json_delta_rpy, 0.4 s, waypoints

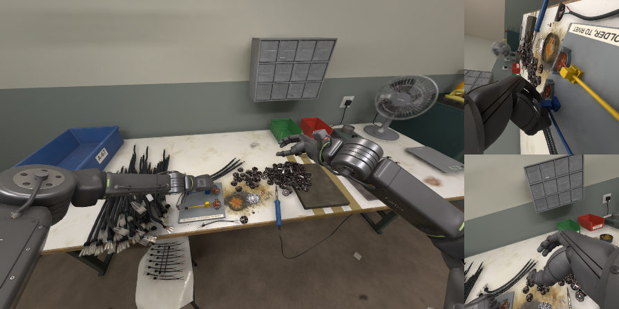R 516 -223 297, 44 70 -56, 86 -50 5, 39, tips 13 14 104, 20 65 105, 5 66 105, -8 34 56, -17 33 50. L 610 36 35, 55 -2 -83, -6 100 -6, 4, tips 14 -26 91, 15 -48 92, 6 -38 52, -8 -36 47, -18 -35 42. Base. Head -8 38. Camera 139 -13 587, 78 -11 -62, -14 -99 0

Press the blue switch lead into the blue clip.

{"right": {"position": {"x": 0.1, "y": 0.0, "z": 0.0}, "thumb": {"thumb_x": 0.1, "thumb_y": -0.3, "thumb_z": 0.0}, "index": {"index_x": 0.0, "index_y": 0.2, "index_z": 0.0}, "middle": {"middle_x": 0.0, "middle_y": 0.5, "middle_z": -0.1}, "ring": {"ring_x": 0.0, "ring_y": 0.0, "ring_z": 0.1}, "little": {"little_x": 0.3, "little_y": 0.0, "little_z": 0.0}}, "left": {"position": {"x": 0.6, "y": -0.1, "z": -14.0}, "rotation": {"roll": -1.4, "pitch": 0.3, "yaw": 1.0}, "grip": 0.00, "thumb": {"thumb_x": 0.4, "thumb_y": -7.0, "thumb_z": -3.0}, "index": {"index_x": 1.1, "index_y": 7.0, "index_z": -3.9}, "middle": {"middle_x": 0.0, "middle_y": 0.0, "middle_z": -0.1}, "ring": {"ring_x": -0.1, "ring_y": -0.1, "ring_z": -0.2}, "little": {"little_x": 0.4, "little_y": 0.4, "little_z": 0.4}}, "base": {"forward": -0.1, "left": 0.0, "turn_left": 0.0}, "head": {"pan": 0.1, "tilt": 0.0}}
